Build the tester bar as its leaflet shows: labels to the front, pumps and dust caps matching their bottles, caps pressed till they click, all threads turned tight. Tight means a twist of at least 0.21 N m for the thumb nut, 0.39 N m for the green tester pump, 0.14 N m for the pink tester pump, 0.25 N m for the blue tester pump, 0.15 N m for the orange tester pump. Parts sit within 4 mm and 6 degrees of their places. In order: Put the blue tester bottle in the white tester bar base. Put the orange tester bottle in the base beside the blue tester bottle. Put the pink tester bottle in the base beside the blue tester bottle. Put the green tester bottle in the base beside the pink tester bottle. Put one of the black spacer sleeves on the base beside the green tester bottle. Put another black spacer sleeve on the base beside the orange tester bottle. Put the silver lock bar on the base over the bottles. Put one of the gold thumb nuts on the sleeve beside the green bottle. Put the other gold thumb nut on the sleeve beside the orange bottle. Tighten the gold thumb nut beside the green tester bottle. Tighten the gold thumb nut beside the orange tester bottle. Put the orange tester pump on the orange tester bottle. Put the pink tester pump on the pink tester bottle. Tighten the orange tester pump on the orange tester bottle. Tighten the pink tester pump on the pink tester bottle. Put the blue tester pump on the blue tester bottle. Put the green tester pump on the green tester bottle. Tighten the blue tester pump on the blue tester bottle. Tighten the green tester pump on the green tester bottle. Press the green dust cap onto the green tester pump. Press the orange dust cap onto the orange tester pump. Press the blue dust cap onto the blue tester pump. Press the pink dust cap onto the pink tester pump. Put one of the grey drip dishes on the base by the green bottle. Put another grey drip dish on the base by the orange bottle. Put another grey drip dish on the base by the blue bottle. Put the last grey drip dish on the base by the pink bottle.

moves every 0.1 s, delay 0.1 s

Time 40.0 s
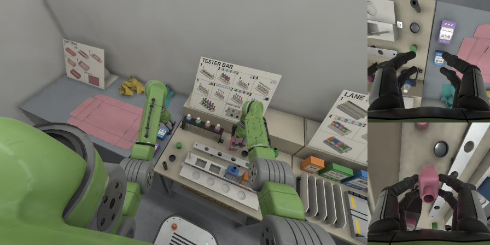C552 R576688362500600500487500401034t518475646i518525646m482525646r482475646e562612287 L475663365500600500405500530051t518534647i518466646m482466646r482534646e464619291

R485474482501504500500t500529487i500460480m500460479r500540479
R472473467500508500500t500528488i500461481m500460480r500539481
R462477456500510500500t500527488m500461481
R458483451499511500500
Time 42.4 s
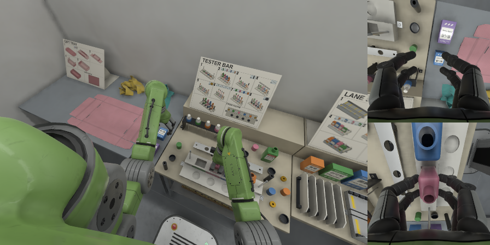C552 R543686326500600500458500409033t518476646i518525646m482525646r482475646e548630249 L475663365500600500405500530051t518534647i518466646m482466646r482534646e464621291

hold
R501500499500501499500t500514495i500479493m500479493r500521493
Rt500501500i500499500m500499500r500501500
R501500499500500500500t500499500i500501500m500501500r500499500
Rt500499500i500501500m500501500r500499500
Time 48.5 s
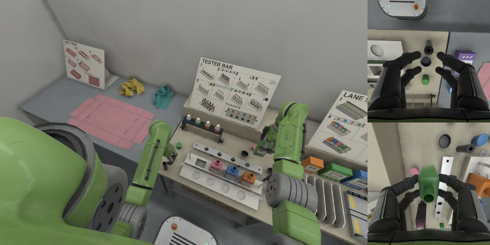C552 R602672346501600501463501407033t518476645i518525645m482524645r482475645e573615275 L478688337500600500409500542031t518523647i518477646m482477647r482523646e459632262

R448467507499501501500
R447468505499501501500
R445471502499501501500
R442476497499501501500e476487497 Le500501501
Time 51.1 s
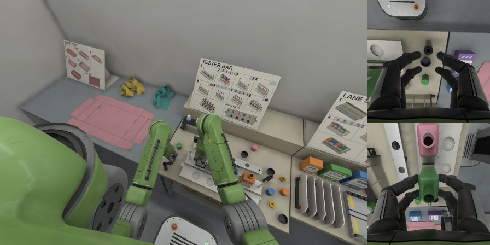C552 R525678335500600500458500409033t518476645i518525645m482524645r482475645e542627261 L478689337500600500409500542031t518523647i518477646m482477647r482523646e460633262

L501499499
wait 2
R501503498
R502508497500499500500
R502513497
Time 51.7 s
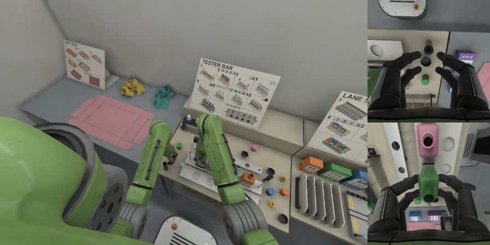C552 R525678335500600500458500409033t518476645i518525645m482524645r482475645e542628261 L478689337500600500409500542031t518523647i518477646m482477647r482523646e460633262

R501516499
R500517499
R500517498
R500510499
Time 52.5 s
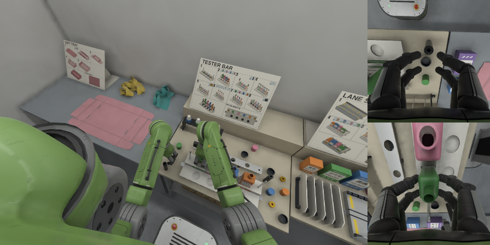C552 R525688335500600500459500409033t518476645i518525645m482524645r482475645e542631260 L478689337500600500409500542031t518523647i518477646m482477647r482523646e460633262

Rt500508498i500487497m500488497r500512497 L500507497
R501500499t500499500i500500501m500500501r500500501 L500515495500501500500
Rt500499500i500501500m500501500r500499500 L500524496
R500500499t500499500i500501500m500501500r500499500 L500530498
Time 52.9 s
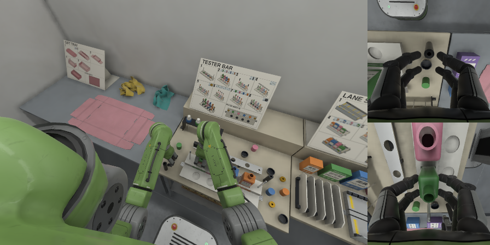C552 R525688335500600500459500409037t518474646i518526647m482526647r482473646e542631260 L478693336500600500409500542031t518523647i518477646m482477647r482523646e460634261

Rt500499499i500502499m500501499r500499499 L500529499
Rt500495500i500506500m500506500r500495500 L501523499
Rt500493500i500507500m500508500r500493500 L501513499
Rt500495501i500505500m500506500 L500505499501500500500
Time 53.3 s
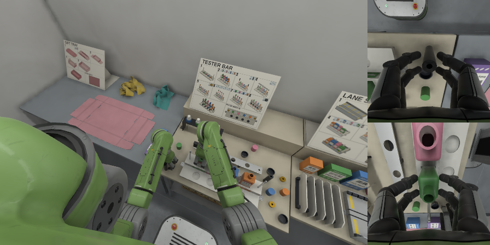C552 R525688335500600500459500409044t518470645i518530646m482529646r482470646e542631260 L478705336500600499410500543031t518523647i518477646m482477647r482523646e459637261

Rm500503500r500497500 L500501498
Rr500499501
hold
hold
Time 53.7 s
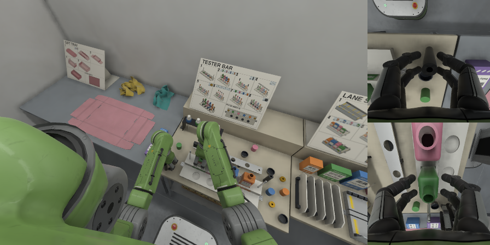C552 R525688335500600500459500409051t518467646i518534646m482534646r482466647e542631260 L478705336500600500410500543031t518523647i518477646m482477647r482523646e459637261

Lt500494500i500505500m500505500r500495500
Lt500489500i500511500m500511500r500489500
Lt500497499i500504499m500504499r500496499
Lt500494498i500510497m500510497r500490497
Lt500494497i500510496m500509496r500491496
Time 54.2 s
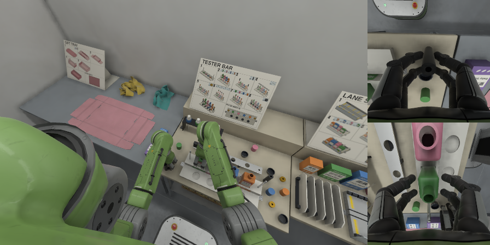C552 R525688335500600500459500409051t518467646i518534646m482534646r482466647e542631260 L478705336500600500409500543019t518517646i518482646m482484646r482516646e459637261

hold
R501493499 L502493499500497500500i500508498r500496499
R501480499 L506481501500493500500t500493498m500502500
R507467499500506500500 L515467504500486500500
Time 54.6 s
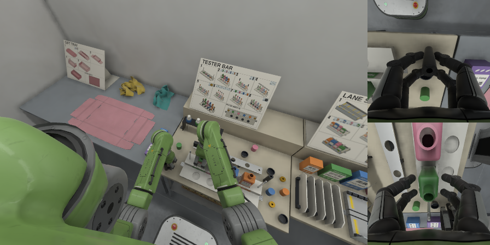C552 R525686335500600500459500409051t518467646i518534646m482534646r482466647e542631260 L479704336500600500408500540016t518516646i518484646m482492643r482508643e459637261

R517457499500515500500 L525455507500475500500i500509497r500499500
R529460500500525500500 L533449510500467500500
R539471501500533500500 L537446512500463500500
R545485500499538500500 L539448512499461500500
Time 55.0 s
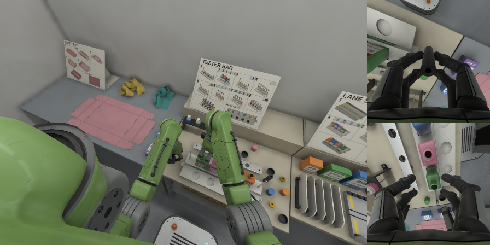C552 R534670335500600501437501423051t518467646i518534646m482534646r482466647e544626260 L490685340500600501400500503016t518516646i518483646m482493643r482508643e461632266

R546493501499539500500 L539451512499460499500
R546497501499539499500 L535464511500464499500
R545499500499540499500 L527484509500472499500
R545501498500540499500 L517499505500482499500
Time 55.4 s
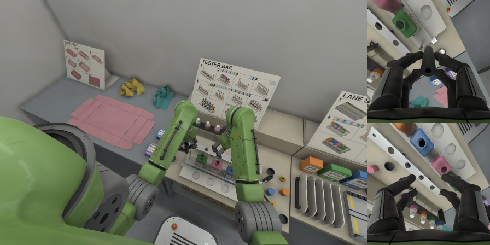C552 R552668335500600500405500469051t518467646i518534646m482534646r482466647e550626261 L504668344500600501412500452016t518516646i518483646m482493643r482508643e467621277

R544503497500539500500 L507503501500492499500
R544505494500539500500 L501502499
R542507491500539499500
R542509488500539499500 L500500499500500500500
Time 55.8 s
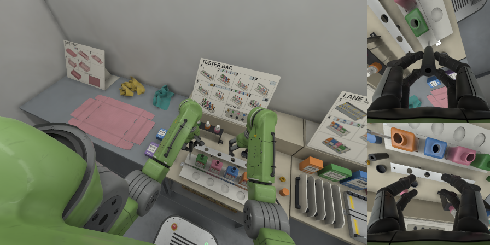C552 R571670334499600500403499526051t518467646i518534646m482534646r482466647e556628261 L507669345500600501418501443016t518516646i518483646m482493643r482508643e469619279

R541513485500539499500
R541517481500539499500 L500499499
R540518479500539500500
R540519478500540500500
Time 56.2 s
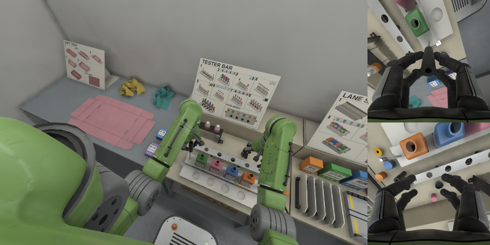C552 R588676327500600500432500574051t518467646i518534646m482534646r482466647e562633258 L507669345500600500418500443016t518516646i518483646m482493643r482508643e469619279

R539519477500540499500
R538519477500539499500
R538518478500538499500
R534517481500534499500
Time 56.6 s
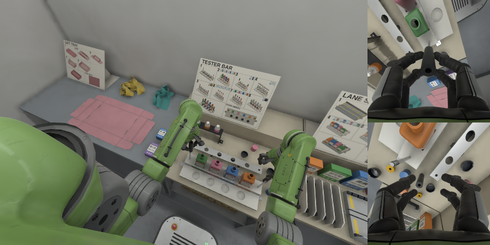C552 R605684318500600500483500599051t518467646i518534646m482534646r482466647e566637253 L507669345500600500418500443016t518516646i518483646m482493643r482508643e469619279

R527513485500527500500
R516507490500517500500
hold
R500500498
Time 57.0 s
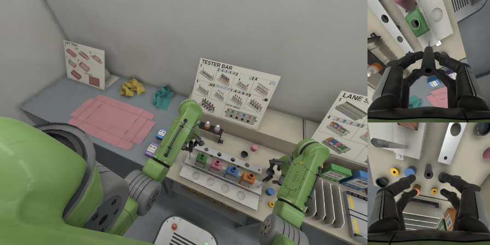C552 R614689312499600500517500598051t518467646i518534646m482534646r482466647e569639251 L507669345500600500418500443016t518516646i518483646m482493643r482508643e468619279

R499499499500500499500
hold
hold
hold
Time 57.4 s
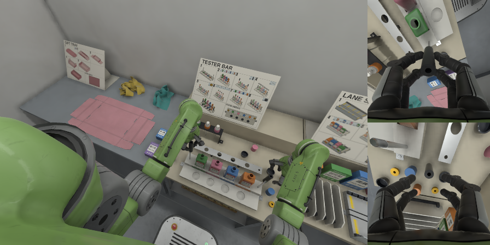C552 R615689312500600500518500598051t518467646i518534646m482534646r482466647e570639251 L507669345500600500418500443016t518516646i518483646m482493643r482508643e469619279

hold
L499500499
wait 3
L499499499501500500500
L498500498503500501500
L498501498503500502500
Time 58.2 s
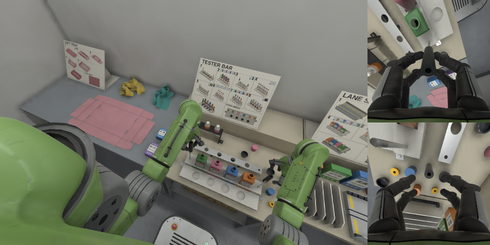C552 R614689312500600500518500598051t518467646i518534646m482534646r482466647e569639251 L507669345500600501418501443016t518516646i518483646m482493643r482508643e468620279

L499503498
L500504499
L500504499
L499504499
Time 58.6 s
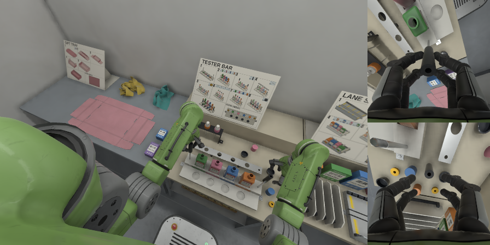C552 R614689312500600500518500598051t518467646i518534646m482534646r482466647e569639251 L507671345498600503418501443016t518516646i518483646m482493643r482508643e468621278

L499504499
L499503499
hold
hold
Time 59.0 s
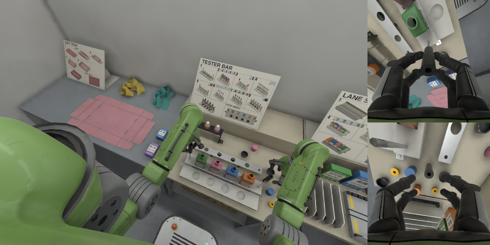C552 R614689312500600500518500598051t518467646i518534646m482534646r482466647e569639251 L507673345498600503418501443016t518516646i518483646m482493643r482508643e468621278

hold
L499507499
L499515499
L499525500
L500533500
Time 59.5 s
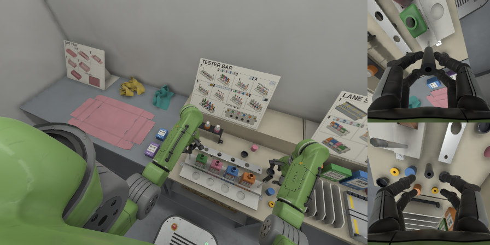C552 R614689312500600500517500598051t518467646i518534646m482534646r482466647e569639251 L507676345498600503418500443016t518516646i518483646m482493643r482508643e468623278

L500537499
L499536499e499516498
Re501501501 L499528499
L499518499
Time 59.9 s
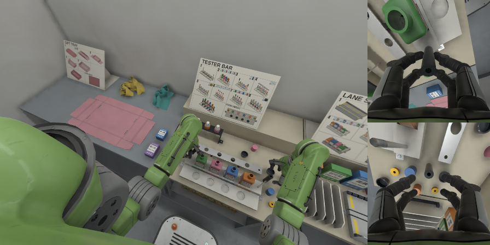C552 R614688312500600500518500598051t518467646i518534646m482534646r482466647e570639251 L507690345498600503418500443016t518516646i518483646m482492643r482508643e468628277

L500507499
hold
hold
hold
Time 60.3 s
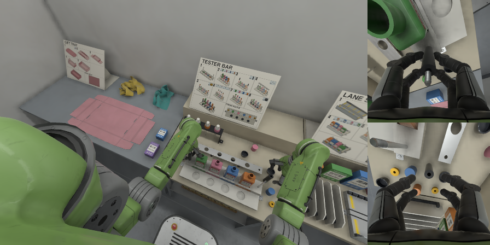C552 R614688312500600500518500598051t518467646i518534646m482534646r482466647e569638251 L507695345498600503418500443016t518516646i518483646m482492643r482508643e468629277

R500507500t500505501i500495501m500495501r500506500 Lt500497499i500505498
R499516501t500510501i500490501m500490501r500511500 L500500499t500499500i500501500
R499525500t500509498i500486497m500486497r500514496 Lt500501500i500499500m500499500r500501500
R499529500t500502500i500499500m500499500r500502500 Lt500502500i500498500m500498500r500502500
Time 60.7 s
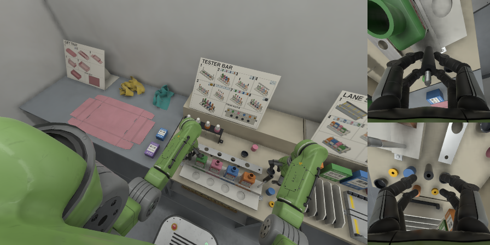C552 R615692313500600500517500598043t518471647i518530647m482530647r482470647e570639251 L507695345498600504418501443017t518516646i518483646m482492643r482508643e468629277

R499528499t500502500i500498500m500498500r500501500 L499500499t500502499m500497500r500503500
R499523499t500512497i500485496m500484496r500515496 Lt500503499i500497499m500496500r500504500
R500513499t500502500i500499500m500499500r500501500 Lt500505500i500495500m500489502r500510502
R499506499t500507498i500489497m500489497r500511497 Lt500505501m500488503r500511503
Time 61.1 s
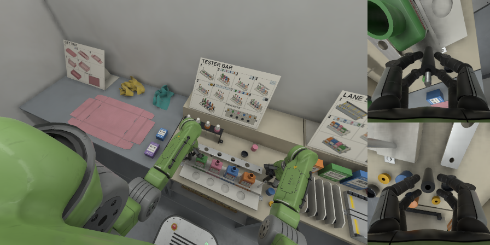C552 R614703313500600499517501598028t518478646i518522646m482522646r482478646e569640250 L507695345498600504418501443022t518519646i518481646m482490643r482510643e467629277

Rt500494502i500508503m500508503r500492503 Lr500510503
R499500499i500505502m500506502r500494502 Lm500494501r500507501
Ri500507502m500507502 Lr500504501
Lm500498500
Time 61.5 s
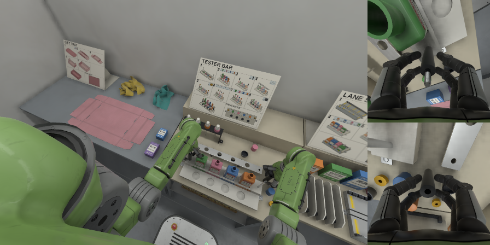C552 R614705313500600500517500598027t518478646i518521646m482520646r482480646e569640250 L507695345498600504418501443030t518523647i518477646m482479646r482522646e468629277

Rt500503500i500497500m500497500r500503500 Lt500503500i500497500m500496500r500503500
Rt500509500i500491500m500491500r500509500 Lt500508500i500491500m500491501r500508500
R500499499t500502499i500498499m500498499r500502499 Lt500509500i500491500m500491500r500509500
Rt500505499i500492498m500492498r500507498 Lm500493500
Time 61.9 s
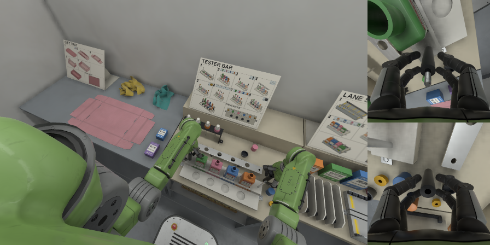C552 R614705313500600500517500598025t518480647i518520647m482520647r482480647e569640250 L507695345498600503418501443036t518527647i518474646m482474646r482526646e467629277

Rt500504500i500496500m500496500r500503500
Rt500504501i500497501m500497501
Rt500498500i500502500m500497501r500502501
Rt500502499i500498499m500499500r500501500
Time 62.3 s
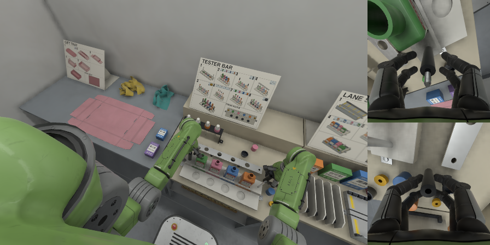C552 R615705313500600500517500598018t518483647i518517647m482514646r482485646e569640250 L507695345498600504418501443049t518533647i518467646m482467646r482532647e468629277

Rt500506498i500492497m500494498r500505498
Rt500509497i500488496m500491496r500508496
R499497499 L500497500
R499487499 L499486499
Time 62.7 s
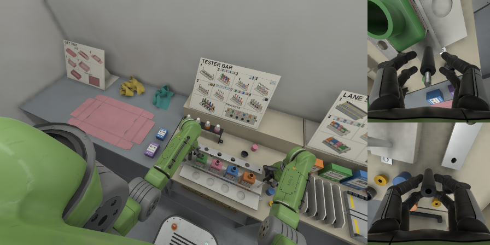C552 R615705313500600500517500598016t518484646i518516646m482508644r482491644e569640250 L507695345498600503418501443049t518533647i518467646m482467646r482532647e467629277

R499474499r500502500 L499473499
R500458499 L500457499
R498447498 L505447499500498500500
R492441495 L521450500500494500500
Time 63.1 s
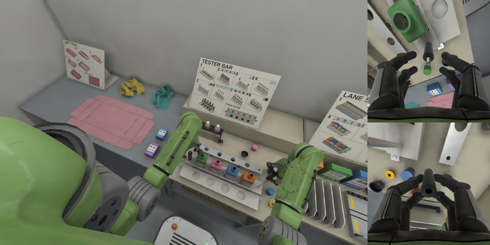C552 R614692312500600500517500598016t518484646i518516646m482506643r482492644e569640250 L507682345499600504418501442049t518533647i518467646m482467646r482533647e467626277

R485443490 L539464501499489499500
R474452484 L553485502498486499500
R466463479499499501500 L560503501498484499500
R467481479 L562513501499483499500e536497524
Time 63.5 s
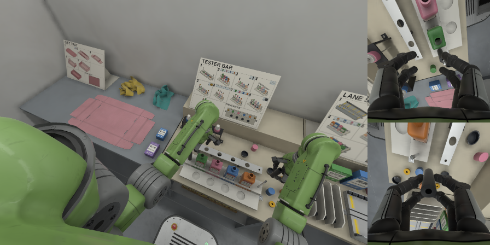C552 R607671308501600501517499598016t518484646i518516646m482506643r482492644e567636248 L525670346499600502429501430049t518533647i518467646m482467646r482533647e475618284

R474495483 L562517501500483498500
R486504490 L560521501500483498500
R495504496 L557527501499484498500
L546536501500488498500
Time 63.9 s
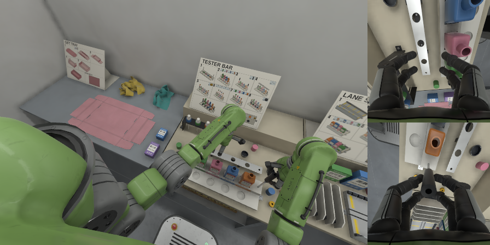C552 R598668302500600500517499599016t518484646i518516646m482506643r482492644e560634241 L550678346498600500448499415049t518533647i518467646m482467646r482533647e491615293

L533543501501491498500
L518539500501495498500
L506529500
L499515499
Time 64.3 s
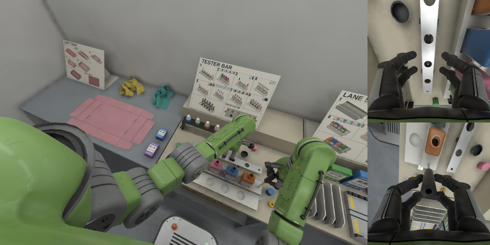C552 R598669302500600500517500599016t518484646i518516646m482506643r482492644e559634240 L562694346499600499458499409050t518533647i518467646m482467646r482533647e503614299

Re498488496
hold
Re498488496 L499501500
Re497487496
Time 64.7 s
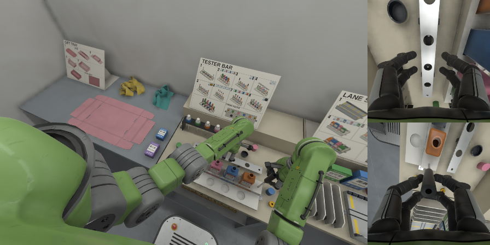C552 R598669302500600500517500599016t518484646i518516646m482506643r482492644e560634241 L562697346500600500458500409050t518533647i518467646m482467646r482533647e504616299

Re497488496
hold
hold
R497499499 L498498499
R497499500
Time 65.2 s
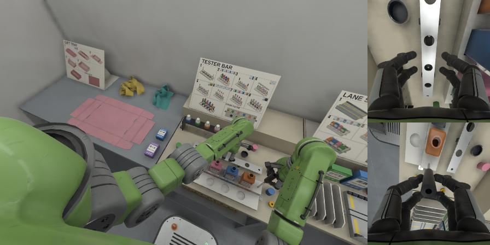C552 R598669302500600500517500599016t518484646i518516646m482506643r482492644e560634241 L562697346500600500458500409050t518533647i518467646m482467646r482533647e503616299

Re497487496 L498499500
hold
Re497488496
Re497488496
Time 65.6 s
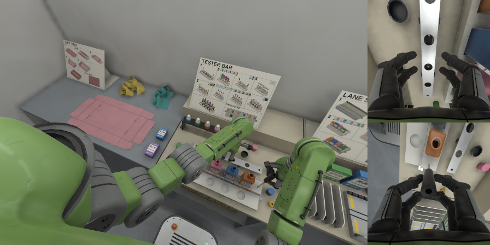C552 R597669302500600500517500599016t518484646i518516646m482506643r482492644e560634241 L562697346500600500458500409050t518533647i518467646m482467646r482533647e503616299

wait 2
R499499499
R500500499
R500501499
R500502499e500500500
R499503499e499500499
R498504499e499501499
